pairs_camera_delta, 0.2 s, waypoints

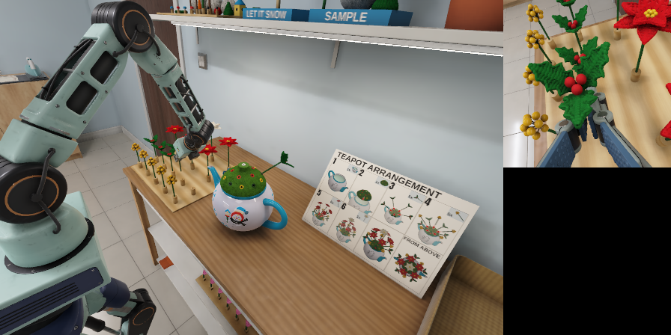R -310 -41 1011, -52 27 81, 73 -35 59, 2. Base. Camera 666, 4 -84 -53

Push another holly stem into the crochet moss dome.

position x=+0 y=-8 z=-5 rotation rx=+0.0 ry=-0.2 rz=+0.2 grip=-2 | base forward=+0 left=+0 turn_left=+0.0
